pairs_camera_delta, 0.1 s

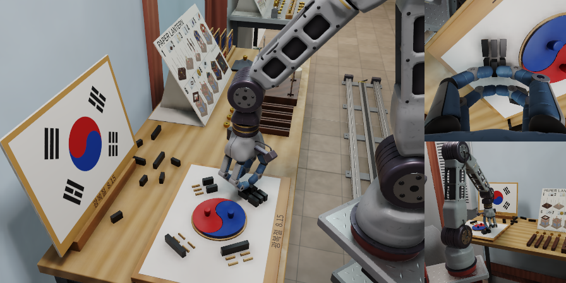R 75 99 955, 0 83 56, -74 38 -55, 4, tips 18 -11 131, 18 9 131, -18 7 129, -18 -6 130. Base. Camera 666, 0 -82 -57

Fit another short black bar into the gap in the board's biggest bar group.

position x=+0 y=+2 z=+3 rotation rx=+0.0 ry=+0.8 rz=+0.6 grip=-4 thumb thumb_x=+0 thumb_y=+4 thumb_z=-2 index index_x=+0 index_y=-7 index_z=-3 middle middle_x=+0 middle_y=-3 middle_z=-1 ring ring_x=+0 ring_y=+3 ring_z=-1 | base forward=+0 left=+0 turn_left=+0.0
